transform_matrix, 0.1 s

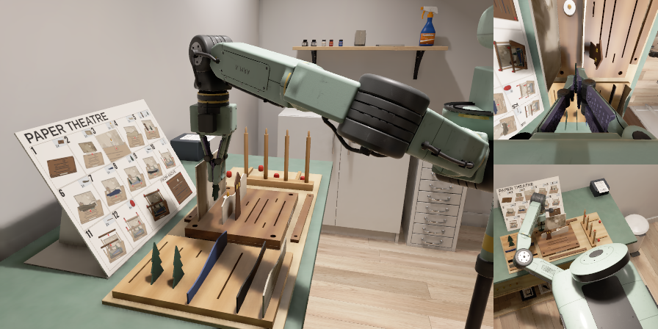R 733 99 966, 0 1 -100, -100 0 0, 2. Base. Camera 466 799 1229, 26 -92 -31, -96 -27 0
matrix: 0.003 -1.000 -0.001 0.733 -1.000 -0.003 0.009 0.099 -0.009 0.001 -1.000 0.966; gripper: 0.002
base: 0.000 0.000 0.000

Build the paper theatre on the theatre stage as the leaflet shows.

matrix: 0.002 -1.000 -0.001 0.721 -1.000 -0.002 0.003 0.045 -0.003 0.001 -1.000 0.976; gripper: 0.000
